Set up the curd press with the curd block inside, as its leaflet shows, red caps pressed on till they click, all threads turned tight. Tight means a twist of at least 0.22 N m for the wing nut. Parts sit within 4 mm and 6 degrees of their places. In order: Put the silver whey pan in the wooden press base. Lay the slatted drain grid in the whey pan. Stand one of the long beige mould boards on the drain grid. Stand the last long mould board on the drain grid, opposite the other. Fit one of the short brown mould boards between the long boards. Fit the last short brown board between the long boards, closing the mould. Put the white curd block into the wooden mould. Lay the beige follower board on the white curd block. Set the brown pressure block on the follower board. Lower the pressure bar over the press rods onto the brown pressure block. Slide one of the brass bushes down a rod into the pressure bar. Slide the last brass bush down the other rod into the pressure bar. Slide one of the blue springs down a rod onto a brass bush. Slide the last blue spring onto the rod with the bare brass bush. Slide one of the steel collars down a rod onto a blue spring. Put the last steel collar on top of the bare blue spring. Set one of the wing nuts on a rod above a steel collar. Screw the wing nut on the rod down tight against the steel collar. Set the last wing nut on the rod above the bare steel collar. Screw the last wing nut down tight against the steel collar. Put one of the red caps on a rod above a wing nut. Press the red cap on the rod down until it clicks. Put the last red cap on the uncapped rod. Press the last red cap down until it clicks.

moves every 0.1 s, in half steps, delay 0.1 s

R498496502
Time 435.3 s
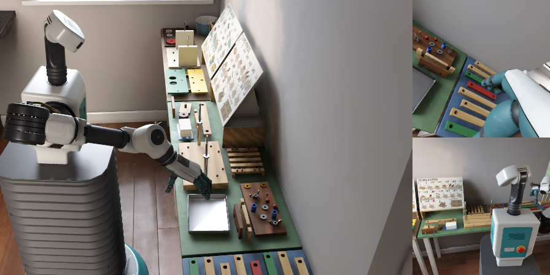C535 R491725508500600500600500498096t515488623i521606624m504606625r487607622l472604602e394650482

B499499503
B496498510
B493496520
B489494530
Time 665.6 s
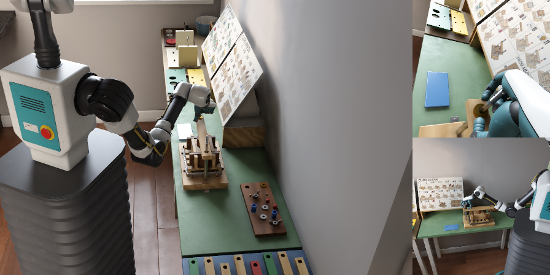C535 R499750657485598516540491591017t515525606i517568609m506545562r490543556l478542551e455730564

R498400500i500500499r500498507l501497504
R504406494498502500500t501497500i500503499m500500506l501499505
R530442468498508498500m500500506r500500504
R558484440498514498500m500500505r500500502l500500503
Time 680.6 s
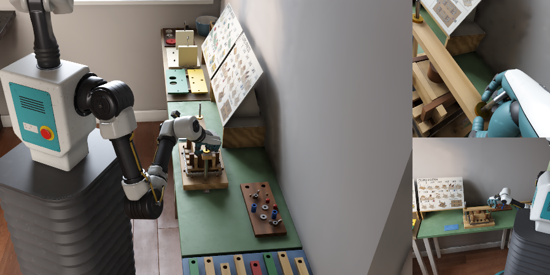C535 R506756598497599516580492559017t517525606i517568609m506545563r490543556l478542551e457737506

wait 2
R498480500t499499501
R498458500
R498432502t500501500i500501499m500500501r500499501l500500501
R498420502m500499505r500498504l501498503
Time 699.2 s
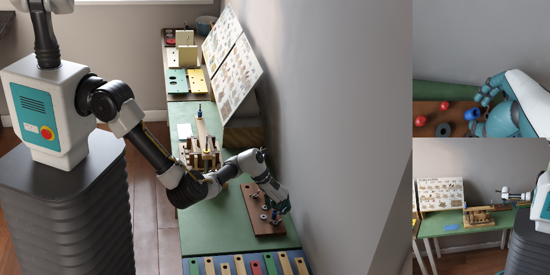C535 R569782550500600500592500460028t514525624i524568625m506569625r490540566l478539560e490718502

R498510502
hold
R498498500
hold
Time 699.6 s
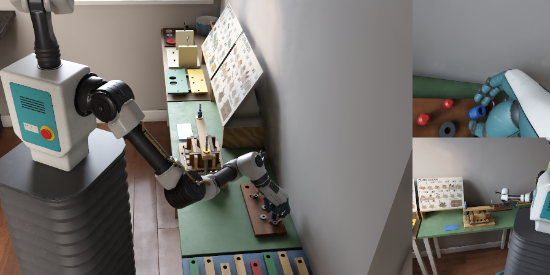C535 R569786550500600500592500460028t514525624i524568625m506569625r490540566l478539560e488720504

Rt501506500i500496500m500495500
hold
Rm500495500
Rt500504500i500496500m500495500
Rt500504500i500496500m500495500
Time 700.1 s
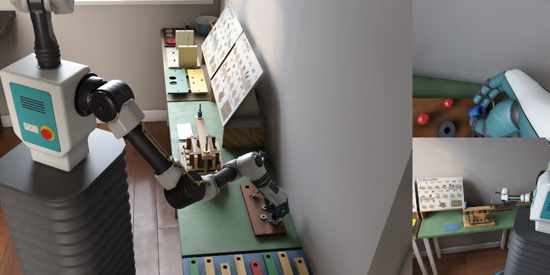C535 R569786550500600500592500460017t515531624i524564625m506563625r490540566l478539560e488720504

Rt500504500i500496500m500495500
R498496500t500499500i500496501m500500499
Ri500496500m500500499
Ri500495500
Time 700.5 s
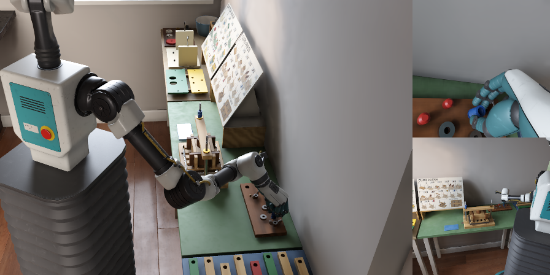C535 R569785550500600500592500460014t515532625i524560626m507561626r490540566l478539560e488720504

Ri500494500
Ri500494500
Ri500494500
Rt500506499i499498499m500498500
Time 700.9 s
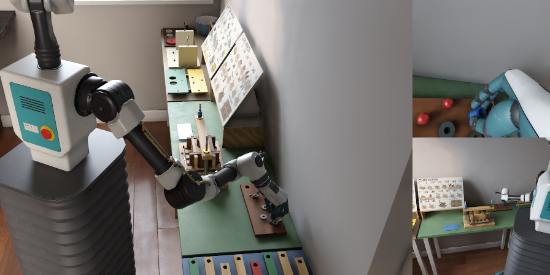C535 R569786550500600500592500460012t515531625i524554626m507561625r490540566l478539560e488720504

Rt500507498i499499498m500497499r500501498l501500497
Rt500507498i499498498m500496499r500500497
Rt500507498
Rm499495498r500500497l500500498
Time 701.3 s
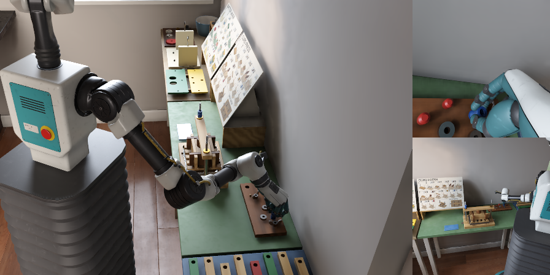C535 R569786550500600500592500460008t515533624i523552625m507561625r490540564l479539557e488720504

Rt500507499m499494498r500500497l500500498
Rl500500498
R498494502498500500500r500501497l501501498
R498478504
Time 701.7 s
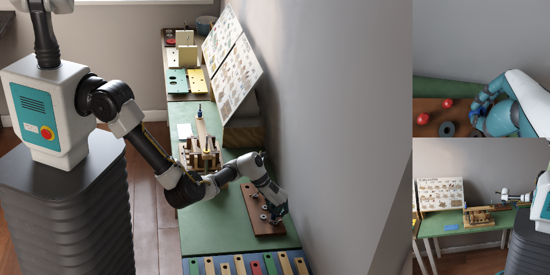C535 R569785550500600500592500460007t515534625i523552625m506561625r490540561l479539555e488720504

R501456510500496500500
R500432528500486498500r499501498l500501499
R493420547500476500500
R482412559500470500500
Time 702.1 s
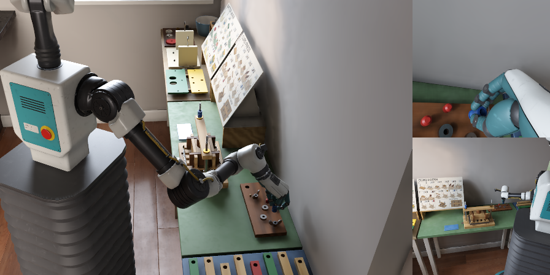C535 R569774555501600500595499468007t515534625i523552625m506561626r490541558l479541553e492716501

R470410564500466500500
R460412563500466500500
R450416562500468500500t499508498m500493497r500501499l500500499
R442420558500468500500t499509497
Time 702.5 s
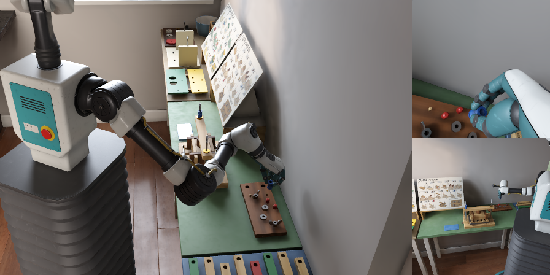C535 R563759566501600500599499487007t515534625i523552625m506561626r490541558l479541553e495711499

R436422559500466500500t500510497i499498500m500492497
R432426557500466500500r500501499l500501499
R426432557500468502500
R422436556500468502500t499509497i500498499m500492496r500501499
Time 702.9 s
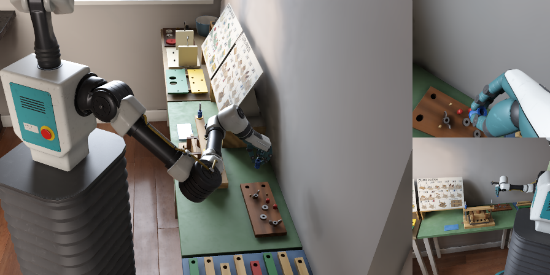C535 R551745577502600500599498510007t515535624i523552625m506561626r490543557l478542552e499705497

R418440556500468500500
R411446552500466500500
R407452551500468500500i500500499
R405458547500468500500
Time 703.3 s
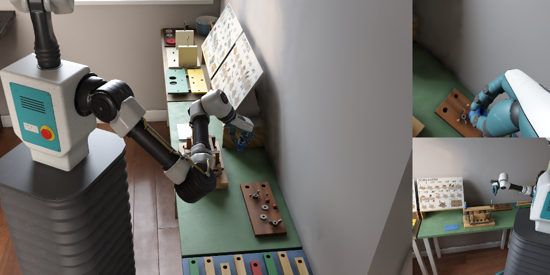C535 R534734587501600500595498532007t515534624i523551625m506561625r490543556l478542551e496712503

R403466545500468500500
R403474541500468500500i500499500
R408482537500472500500t499508498
R428488525500478500500t499509497
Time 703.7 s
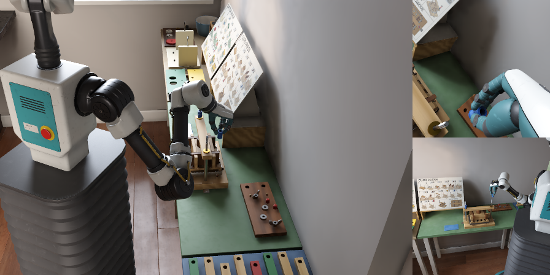C535 R513727596502600501584498554007t515534624i524551625m506561625r490543556l478542551e474733525

R451494515500484500500t499506498m500493497
R474496508t499507498i499500500l501499500
Rr500500501
Rl501499501
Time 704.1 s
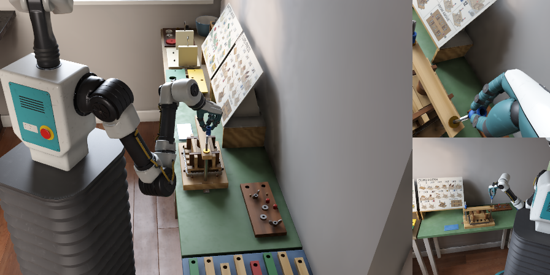C535 R507727598502600502580498560007t515534624i523551625m507561625r490543556l478542551e466736531

hold
hold
R494500502496500500500
R492502505494500498500
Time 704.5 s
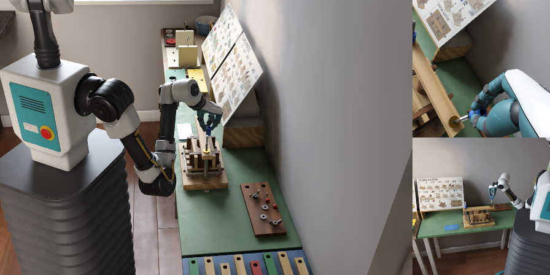C535 R507727598501600501580498559008t515534624i523551625m507561625r490543557l479541552e465736532

R490504505494500498500
R492502505496500498500
R494500502
hold
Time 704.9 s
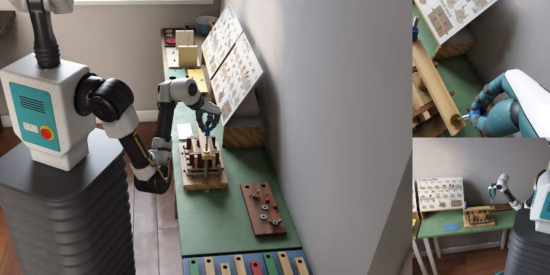C535 R506728598502600498580500560008t515534624i523551625m507561625r490543557l479541552e461737536

hold
R498506502
R496516502498500498500
R496526502
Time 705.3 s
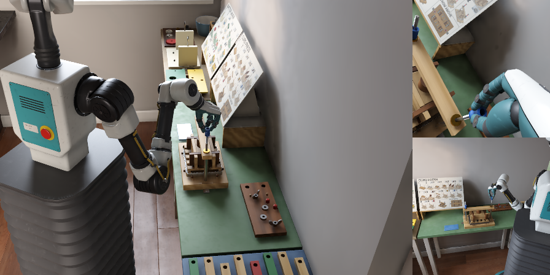C535 R506730598502600497580500559008t515534624i523551625m507561625r490543557l479541552e459738536

R496532500
R498542500
R498552500
R498552500
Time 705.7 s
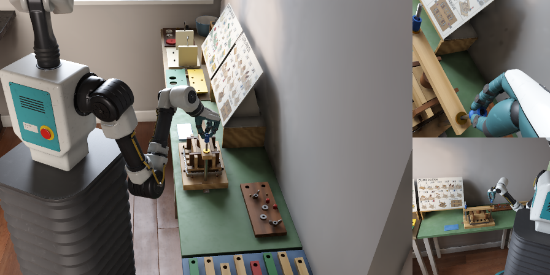C535 R506737598503600497580500560008t515534624i523551625m507561625r490543557l479541552e457739532

R496544500
R496532500
R496520502t500506498m499495498
R498508502t500502499m500498499
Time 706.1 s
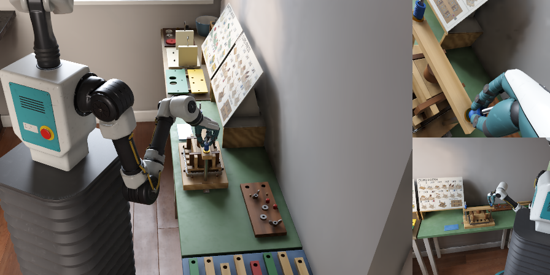C535 R505746598503600497580500560008t515534624i523551625m507561625r490543557l479541552e452740526

Rt500499500i500501500m500501500
Rt500497500i500504500m501503500
Rt500495500i500506500m500505500
R498498500t500494500i501514501m500506500r500500502l500499503
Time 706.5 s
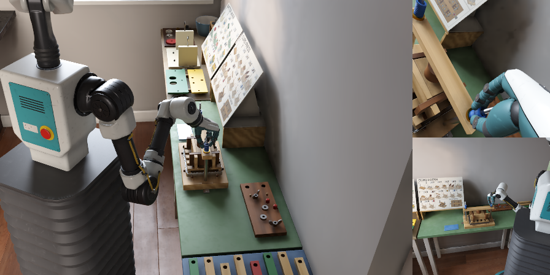C535 R505746598503600497580500560012t515531624i523553625m507563625r490543557l479541552e452740526

R498498500t500498500i501510501m499503500r500497504
Rm500499500r500498504
Rr500499502l500500502
Rm500498500r500500502
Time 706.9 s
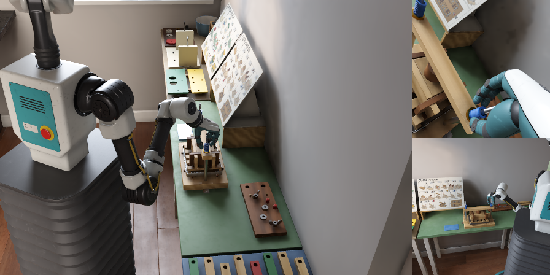C535 R506746598503600497580500560022t515528624i524564626m507566625r490541561l478540555e452740526

Rr500500502l500500502
hold
Rr500500502l500500502
Rr500500502
R498488502r500500502
R498470502l501500501
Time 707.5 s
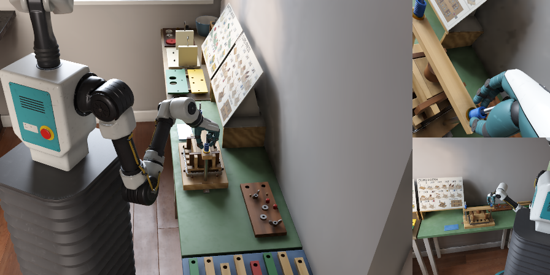C535 R506746598503600497580500559021t515529624i524564626m506565625r490541564l478540558e452740526

R498448502r500499501
R498432500
R498432500l500499501
R498444502
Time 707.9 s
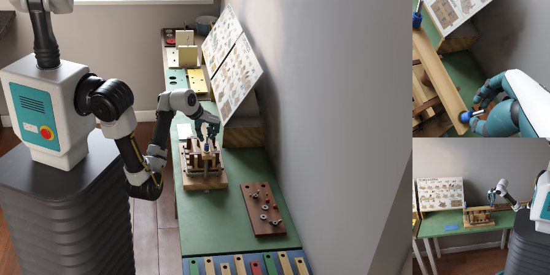C535 R506736598503600497580499560021t515529624i524564626m506565625r490540566l479540559e455739531

R498464502
hold
R496494500
hold
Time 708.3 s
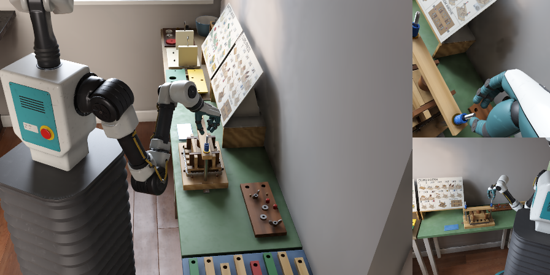C535 R506731598503600497580500560021t515529624i524564626m506565625r490540566l478539560e459738536

hold
Ri500501500
Rt500496501i499506501m500497498
Rt500484502i498520502m499485486
Rt500470501i494532500m499479468
Rt501467499i495531498m499483456
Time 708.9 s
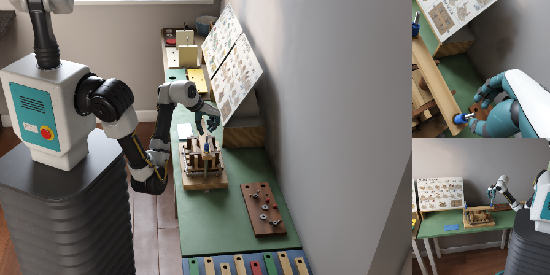C535 R506730598503600497580500560027t515524625i523572627m506560621r490540566l478539560e458738536

Rt500473497i494522496m501493468
Ri496511497
Rt500494498m501500495
Rm500501495
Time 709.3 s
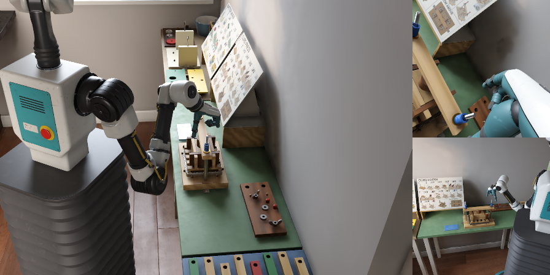C535 R506730598503600497580500560069t515490624i516604624m506543579r490540566l478539560e458738536

R500500498t500510502i499494502
R511510491502508500500t500516500i500488502
R527524480502516502500t500516498
R546544467502526502500t500512493i500488497
